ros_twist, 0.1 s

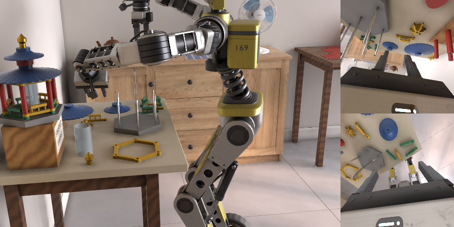R 341 -8 1094, 0 0 -100, 0 -100 0, 110. L 440 257 943, 16 -68 -72, 97 23 -1, 46. Base. Camera -168 1593 1358, 23 -92 -33, -97 -23 -2

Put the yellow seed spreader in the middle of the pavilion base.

right_twist: {linear: {x: 0.000, y: 0.000, z: 0.000}, angular: {x: 0.00, y: 0.00, z: 0.00}}
right_gripper: {position: 0.110}
left_twist: {linear: {x: 0.128, y: 0.025, z: -0.180}, angular: {x: -0.44, y: -0.22, z: 1.11}}
left_gripper: {position: 0.046}
cmd_vel: {linear: {x: 0.000, y: 0.000}, angular: {z: 0.00}}
